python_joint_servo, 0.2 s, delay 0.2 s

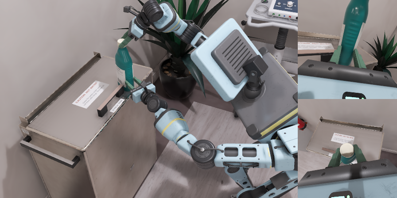R joints 159 49 -74 82 72 -98 38, 648 -380 1093, 68 -15 -72, -20 -98 1, 40. L joints 118 -15 -74 59 -154 9 -137, 630 -330 905, 43 -90 5, -90 -43 0, 36. Torso joints 182. Camera 731 914 1858, -11 -75 -65, -98 18 -5
right.servo_j([2.778, 0.849, -1.284, 1.424, 1.262, -1.714, 0.668])
right.gripper.move(0.040)
left.servo_j([2.053, -0.264, -1.298, 1.032, -2.690, 0.154, -2.387])
left.gripper.move(0.036)
torso.move(0.182)

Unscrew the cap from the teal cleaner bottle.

right.servo_j([2.780, 0.848, -1.284, 1.423, 1.266, -1.719, 0.668])
right.gripper.move(0.030)
left.servo_j([2.052, -0.265, -1.297, 1.031, -2.691, 0.154, -2.388])
left.gripper.move(0.032)
